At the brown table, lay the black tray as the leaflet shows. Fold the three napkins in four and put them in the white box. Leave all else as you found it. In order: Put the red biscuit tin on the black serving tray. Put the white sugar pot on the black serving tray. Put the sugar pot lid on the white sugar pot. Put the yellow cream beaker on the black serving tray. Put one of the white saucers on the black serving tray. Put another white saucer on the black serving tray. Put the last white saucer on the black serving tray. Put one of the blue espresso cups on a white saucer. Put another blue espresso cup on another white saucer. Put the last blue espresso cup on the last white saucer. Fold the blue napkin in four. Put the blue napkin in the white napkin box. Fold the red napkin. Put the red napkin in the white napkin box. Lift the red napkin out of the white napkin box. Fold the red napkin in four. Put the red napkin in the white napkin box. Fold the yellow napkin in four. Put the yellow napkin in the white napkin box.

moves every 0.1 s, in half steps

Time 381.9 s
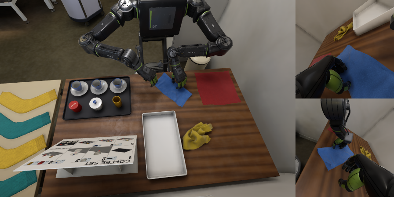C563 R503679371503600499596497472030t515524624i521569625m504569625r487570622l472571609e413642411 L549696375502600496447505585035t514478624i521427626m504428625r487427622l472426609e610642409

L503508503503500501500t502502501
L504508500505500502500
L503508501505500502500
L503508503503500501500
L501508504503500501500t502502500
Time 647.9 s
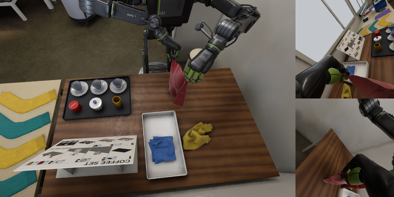C563 R535647386505593462599492493000t515541625i518551625m506545563r490543556l478542551e436583412 L546623339485597481570524567000t512456625i522449626m505448628r487453622l473451610e622604415

R507474519519492503500 L498510501505524491500
R507474519518492502500 L496510500505524490500
R508476516516492502500 L494510500505524490500
R508476514517492504500 L494508502505524490500
R510476513517492506500 L496510501505524490500
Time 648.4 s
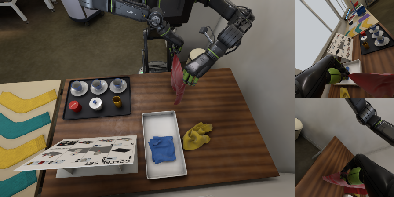C563 R537640390504597478600496500000t515541625i519550625m506545563r490543556l478542551e439579412 L545627338491599489586513550000t512456625i522449626m505448628r487453622l473451610e614604412

R509478512515492505500e514498492 L496508501503522490500
R507480512515492505500 L497508503501520491500
R507482512512494504500 L499506503501516491500
R506486510510496503500 L499506503502514493500
R503490507507498502500 L497504503500510496500
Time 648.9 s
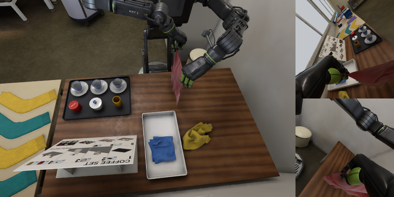C563 R539636393501600490600499506000t515541625i519550625m506545563r490543556l478542551e442579410 L545630338498600492594505534000t512456625i522449626m505447628r487453622l473451610e607604409

R502492506505498502500 L499502503501506497500
hold
hold
hold
hold
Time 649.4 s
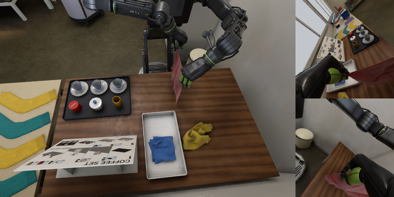C563 R539635394500600493600500507000t515541625i519550625m506545563r490543556l478542551e442579410 L545630338498600493595504531000t512456625i522449626m505447628r487453622l473451610e605603409

hold
hold
hold
hold
hold
